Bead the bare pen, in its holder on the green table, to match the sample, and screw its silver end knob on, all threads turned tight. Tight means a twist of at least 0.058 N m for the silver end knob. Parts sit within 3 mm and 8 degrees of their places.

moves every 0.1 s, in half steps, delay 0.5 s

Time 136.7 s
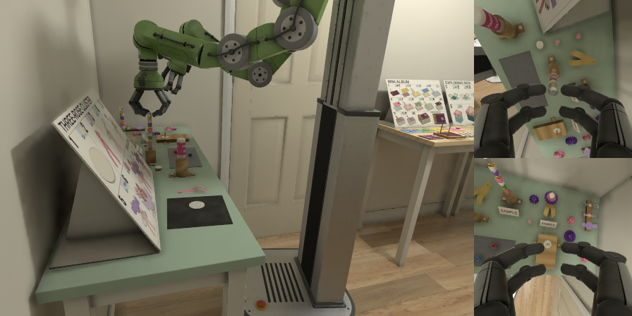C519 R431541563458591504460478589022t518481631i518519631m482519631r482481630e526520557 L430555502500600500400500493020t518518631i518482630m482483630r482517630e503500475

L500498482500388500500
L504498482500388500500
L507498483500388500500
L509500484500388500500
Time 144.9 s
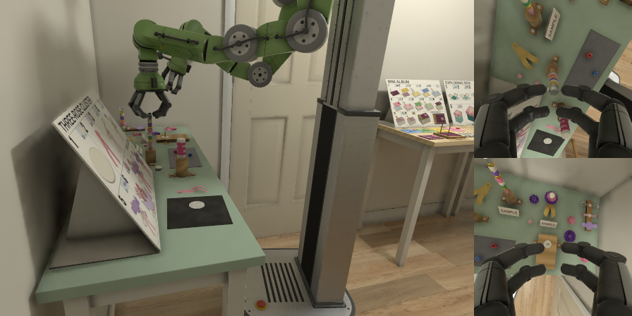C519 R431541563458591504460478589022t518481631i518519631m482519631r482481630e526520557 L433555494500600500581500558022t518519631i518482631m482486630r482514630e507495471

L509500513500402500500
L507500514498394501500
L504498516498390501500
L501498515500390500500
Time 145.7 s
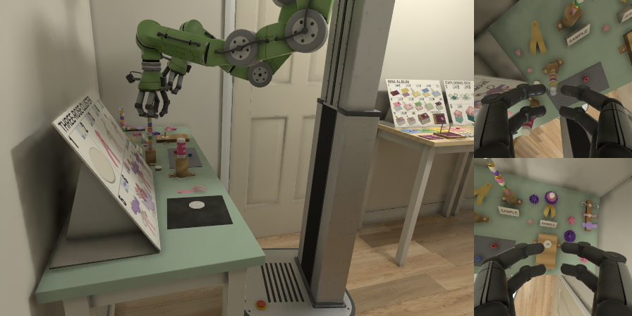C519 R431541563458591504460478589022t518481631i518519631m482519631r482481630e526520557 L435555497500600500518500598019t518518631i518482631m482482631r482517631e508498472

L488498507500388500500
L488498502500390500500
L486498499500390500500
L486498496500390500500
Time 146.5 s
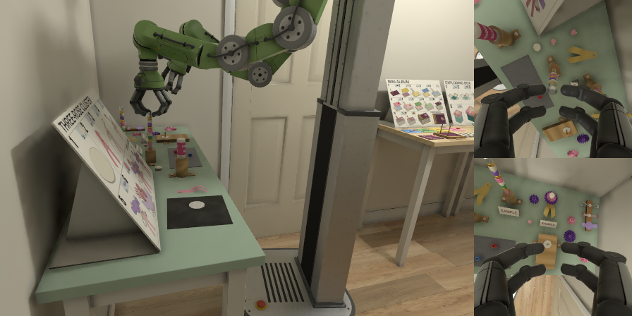C519 R431541563458591504460478589022t518481631i518519631m482519631r482481630e526520557 L431555502501600500400501508019t518518631i518482631m482482631r482517631e502501475

L498498483500390500500
L500498482500390500500
L503498480500390500500
L507500483500390500500
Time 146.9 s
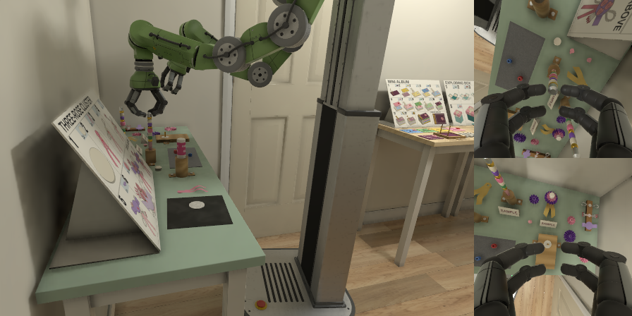C519 R431541563458591504460478589022t518481631i518519631m482519631r482481630e526520557 L428555501501600500427501431019t518518631i518482631m482482631r482517631e499502475

L510498485500388500500
L513498486500388500500
L517500489500390500500
L518500491500390500500
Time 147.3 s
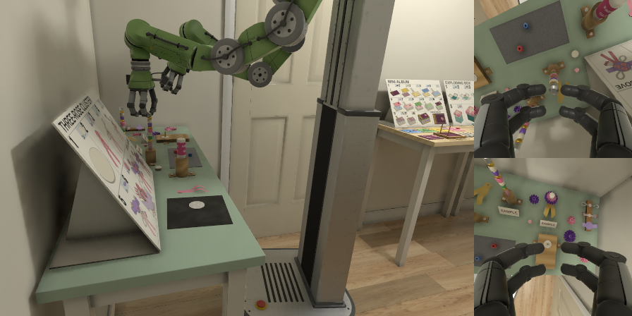C519 R431541563458591504460478589022t518481631i518519631m482519631r482481630e526520557 L426555498500600500502500400019t518518631i518482631m482482631r482517631e499504474

L517498493500398500500
L515498499500412500500
L513500500500436500500
L509498500500462500500
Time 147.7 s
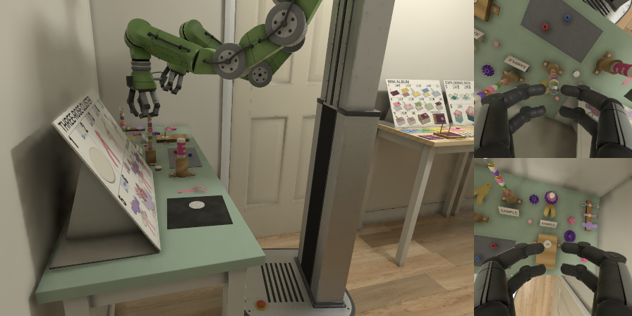C519 R431541563458591504460478589022t518481631i518519631m482519631r482481630e526520557 L428555494500600501576500435019t518518631i518482631m482482631r482517631e500507472

L504498500500482500500
hold
hold
Lt500497500i500503500m500503500r500497500
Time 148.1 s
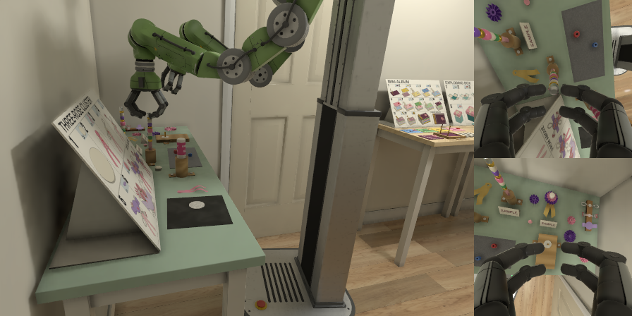C519 R431541563458591504460478589022t518481631i518519631m482519631r482481630e526520557 L431555493499600500600501505019t518518631i518482631m482482631r482517631e503510471

Lt500495500i500505500m500505500r500495500
Li500505500r500495500
Lt500496500i500505500m500505500r500495500
Lt500502500i500500499m500505500r500495500
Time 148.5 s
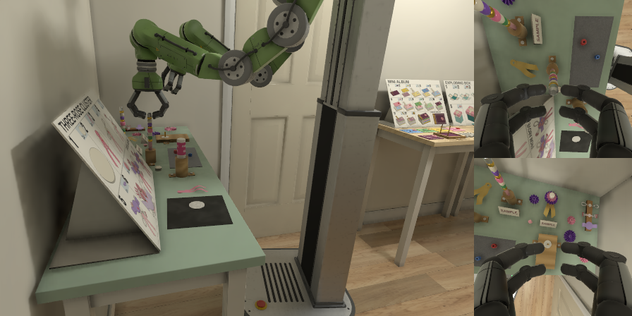C519 R431541563458591504460478589022t518481631i518519631m482519631r482481630e526520557 L432555493499600500597500524019t518518631i518482631m482482631r482517631e504510471

Lm500505500r500495500
Lm500505500r500495500
Lm500505500r500495500
Lt500497499i500503499m500503498r500497498
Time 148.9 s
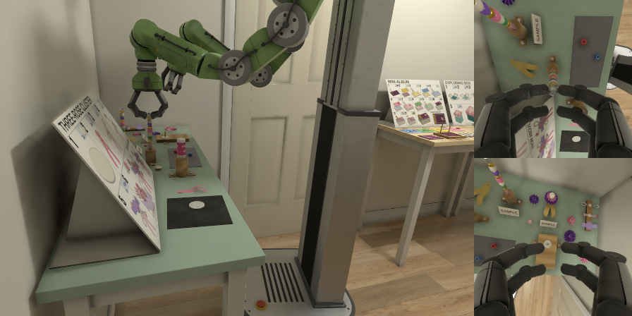C519 R431541563458591504460478589022t518481631i518519631m482519631r482481630e526520557 L432555493499600500597500523012t518514631i518486631m482487631r482513631e504510471

Lt500490495i500512494m500511492r500489492
Lt500494500i500504501m500503500r500497500
Lt500497499i500504499m500505498r500494498
Lt500492495i500513493m500513492r500487492
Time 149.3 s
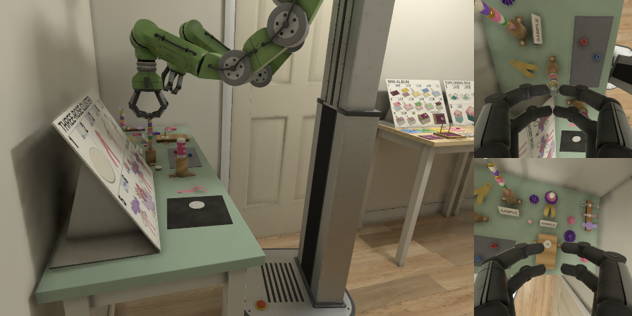C519 R431541563458591504460478589022t518481631i518519631m482519631r482481630e526520557 L432555493499600500597500523014t518516631i518486630m482492631r482507631e504510471

Lt500487490i500521485m500520484r500480484
L502500499500504500500m500521484r500480484
L499498498500516500500t500486491i500522485m500521485r500479484
L496498497500536500500r500479485
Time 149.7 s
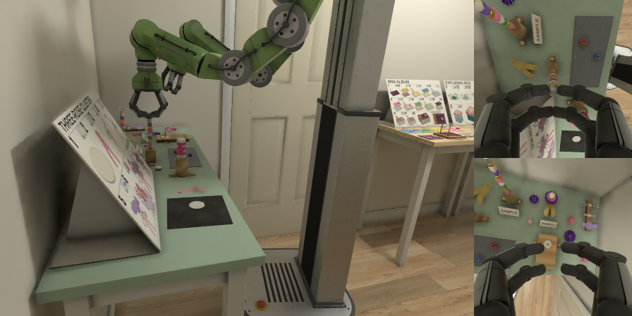C519 R431541563458591504460478589022t518481631i518519631m482519631r482481630e526520557 L432555493499600500597501523009t518512631i518487631m482494630r482506631e504510471

L493498499500566500500
L489498501500592500500
L488498502500606500500
L487498505500610500500
L489498510500612500500
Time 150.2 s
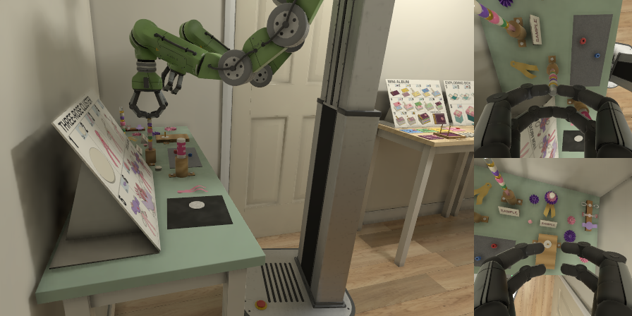C519 R431541563458591504460478589022t518481631i518519631m482519631r482481630e526520557 L431555493499600500598501518008t518512630i518487630m482495629r482505630e504510471

L493498513498612501500
L496498514498612501500
L499498514500612500500
L501498515500612500500
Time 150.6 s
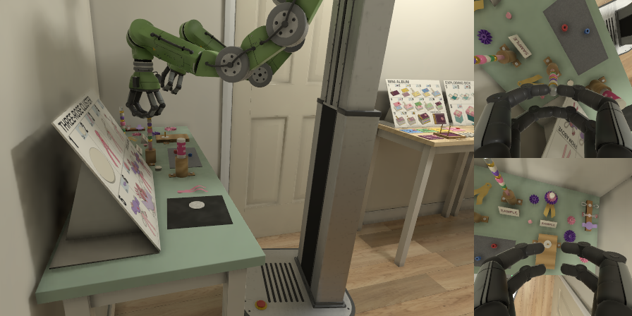C519 R431541563458591504460478589022t518481631i518519631m482519631r482481630e526520557 L429555494500600500590500457008t518512630i518487630m482495630r482505630e501508472

L506498515500612500500
L509498513500610500500
L514498513500610500500
L515498512500612500500
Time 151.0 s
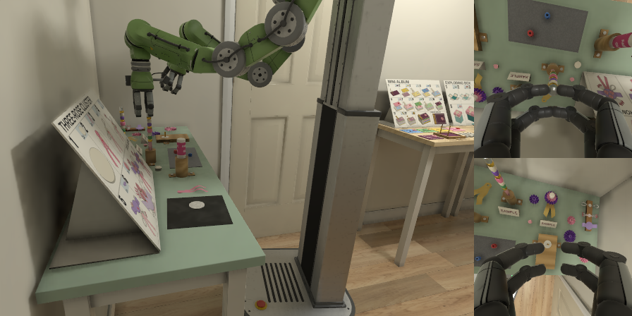C519 R431541563458591504460478589022t518481631i518519631m482519631r482481630e526520557 L426555496500600500527500404008t518512630i518487630m482495630r482505630e499505473

L515498508500610500500
L516498505500598500500
L514498501500580500500
L512498501500552500500
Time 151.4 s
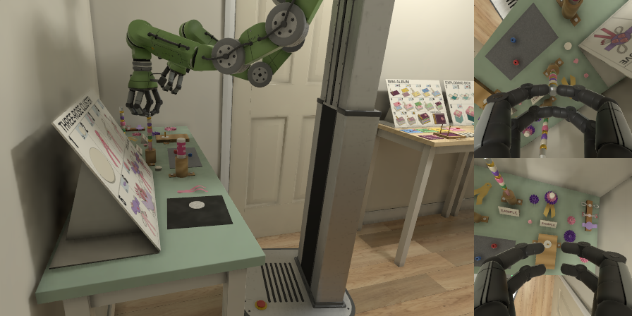C519 R431541563458591504460478589022t518481631i518519631m482519631r482481630e526520557 L427555500500600500446500416008t518512630i518487630m482495630r482505630e499503475

L507498501500528500500
L504498500500512500500
hold
hold
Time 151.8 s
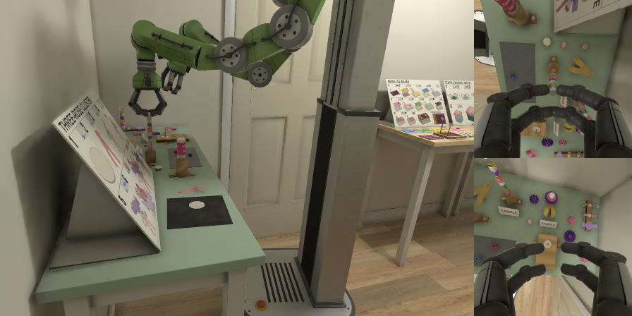C519 R431541563458591504460478589022t518481631i518519631m482519631r482481630e526520556 L430555502500600500402500480008t519512630i518487630m482495630r482505630e502502475

L506498499500514500500
L508498498500534500500
L513498495500562500500
L515498494500586500500
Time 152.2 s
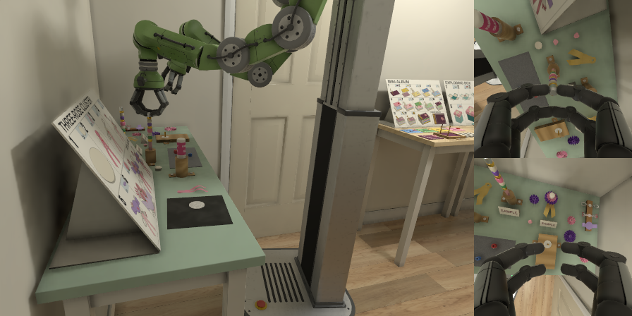C519 R431541563458591504460478589022t518481631i518519631m482519631r482481630e526520557 L431555502500600500400500507008t519512630i518487630m482495630r482505630e503502475

L516500492499598498500
L517500489499600498500
L514498488500590500500
L511498490500574500500
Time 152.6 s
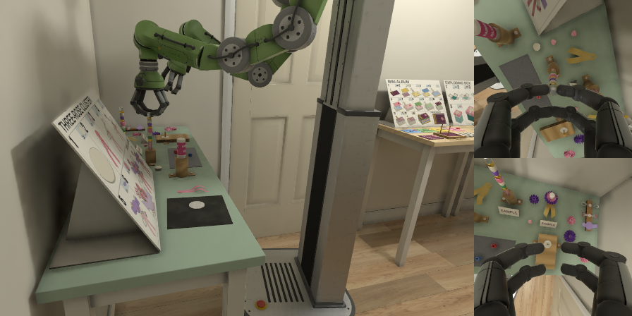C519 R431541563458591504460478589022t518481631i518519631m482519631r482481630e526520557 L431555502500600500402500519008t519512630i518487630m482495630r482505630e503502475

L507498492500548500500
L504498495500524500500
Lt500486492i500522484
L504498498500502500500
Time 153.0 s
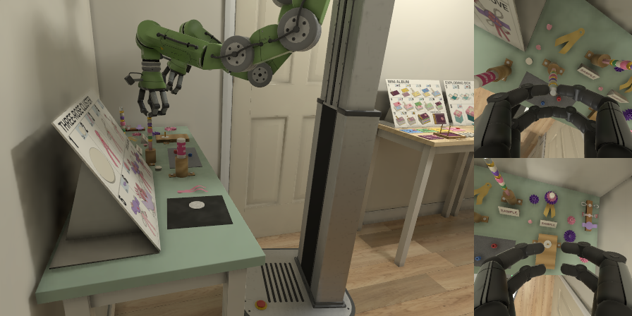C519 R431541563458591504460478589022t518481631i518519631m482519631r482481630e526520557 L434555500500600500437501578008t519512630i518487630m482495630r482505630e506501474

hold
hold
Lt500490494i500518488m500517489r500483489
L504500498t500496498i500507497m500506497r500494497
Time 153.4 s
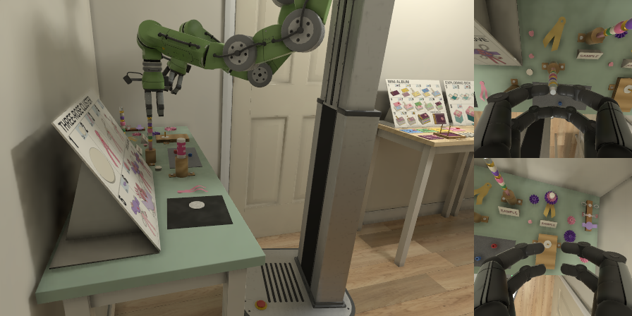C519 R431541563458591504460478589022t518481631i518519631m482519631r482481630e526520557 L435555499500600500471500596008t519512630i518488630m482495630r482505630e507501473

Lt500501500i500500501m500500501r500500501
Lt500501500i500499500m500499500r500501500
Lt500502500i500498500m500499499r500501499
Lt500502500i500498500m500498499r500502499
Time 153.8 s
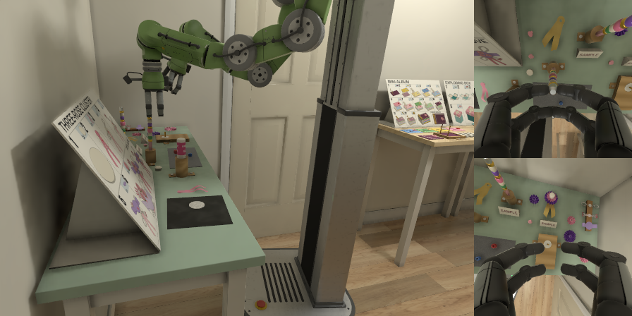C519 R431541563458591504460478589022t518481631i518519631m482519631r482481630e526520557 L435555499501600500472500596008t519511630i518487630m482495630r482505630e507500473

Lt500505499i500494499m500493499r500506499
Lt500507500i500492500m500489500r500512500
Lt500504500i500495500
Li500499500
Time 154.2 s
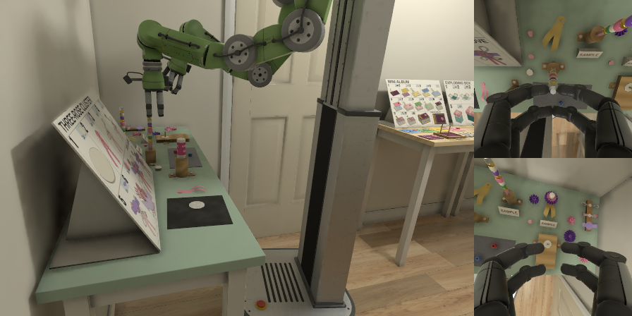C519 R431541563458591504460478589022t518481631i518519631m482519631r482481630e526520557 L435555499501600500472500596011t519513631i518486631m482493631r482506631e507501473

Li500502500
hold
L502496499
L502484499
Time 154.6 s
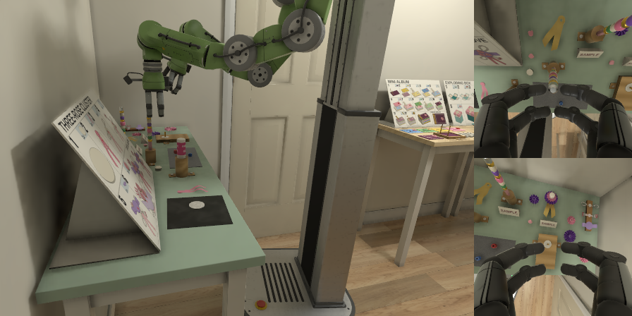C519 R431541563458591504460478589022t518481631i518519631m482519631r482481630e526520557 L435555499501600500472500596021t519518630i518481630m482487630r482512630e507501473

L503468496501500502500
L513452486502500508500
L524444474504500516500
L536458461506500524500
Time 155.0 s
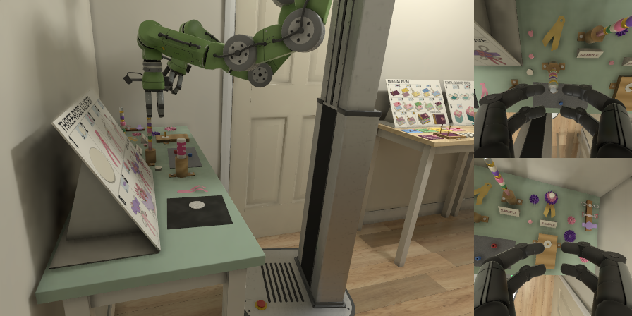C519 R431541563458591504460478589022t518481631i518519631m482519631r482481630e526520557 L435555499501600500472500596023t519520631i518481631m482482630r482519631e507501473

L543478453507500530500
L547488448508500532500
L545490449508500532500
L538494457506500529500
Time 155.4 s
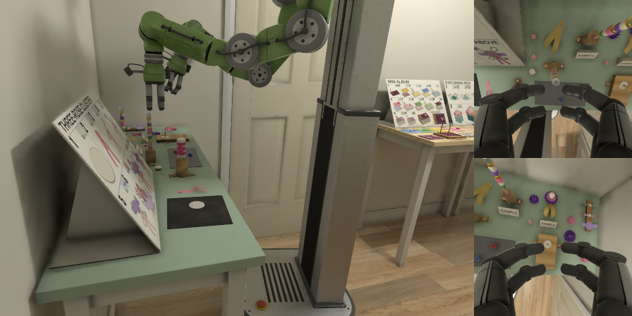C519 R431541563458591503460478589022t518481631i518519631m482519631r482481630e526520557 L436547497496600501472498596023t519520631i518481631m482481630r482519631e509500472

L531498465505500522500
L522498477503500514500
L512498489502500508500
hold
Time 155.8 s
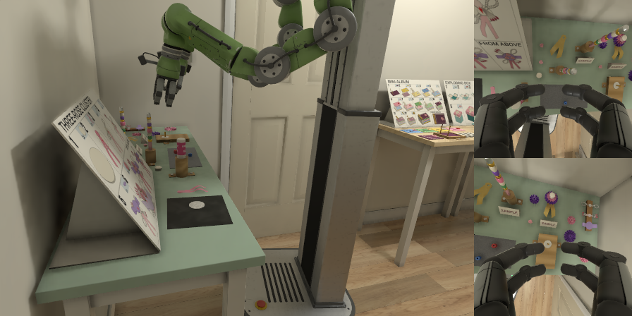C519 R431541563458591503460478589022t518481631i518519631m482519631r482481630e526520557 L445542487473596507474486595023t519520631i518481631m482481630r482519631e528507464

hold
L503500501
hold
hold
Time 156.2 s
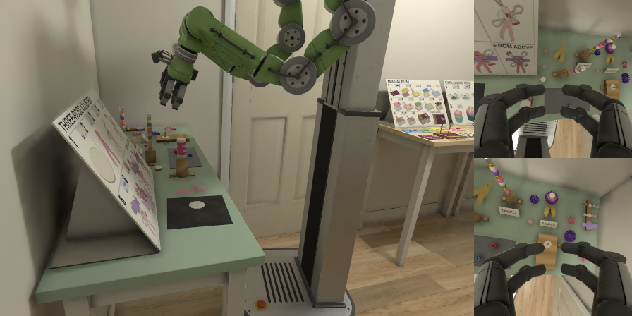C519 R431541563458591504460478589022t518481631i518519631m482519631r482481630e526520557 L450541481459591511477479595023t519520631i518481631m482481630r482519631e544513458

hold
hold
L503500501
hold
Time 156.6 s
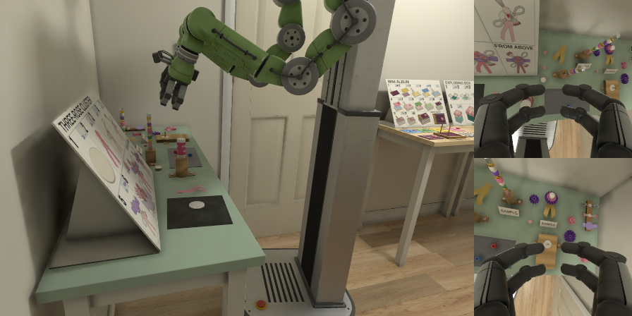C519 R431541563458591504460478589022t518481631i518519631m482519631r482481630e526520557 L450541481459591511477478595023t519520631i518481631m482481630r482519631e545513458

hold
hold
hold
hold
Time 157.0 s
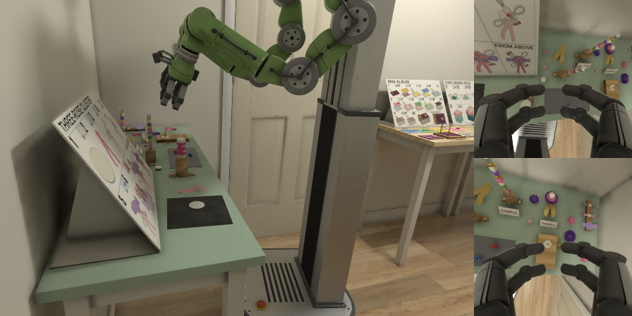C519 R431541563458591504460478589022t518481631i518519631m482519631r482481630e526520557 L450541481459591511477478595023t519520631i518481631m482481630r482519631e545513458

done
